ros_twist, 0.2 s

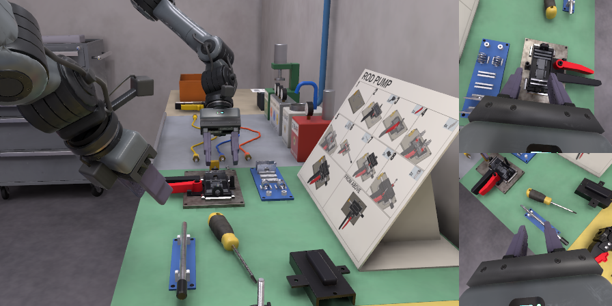R 264 -252 144, 42 49 -77, 76 -65 0, 36. L 393 104 67, 0 -64 -77, -100 1 0, 52. Base. Camera 328 -848 388, 8 95 -31, 100 -9 0

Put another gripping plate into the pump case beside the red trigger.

right_twist: {linear: {x: 0.000, y: 0.000, z: 0.000}, angular: {x: 0.00, y: 0.00, z: 0.00}}
right_gripper: {position: 0.036}
left_twist: {linear: {x: 0.151, y: 0.089, z: 0.007}, angular: {x: 0.00, y: 0.00, z: 0.00}}
left_gripper: {position: 0.052}
cmd_vel: {linear: {x: 0.000, y: 0.000}, angular: {z: 0.00}}
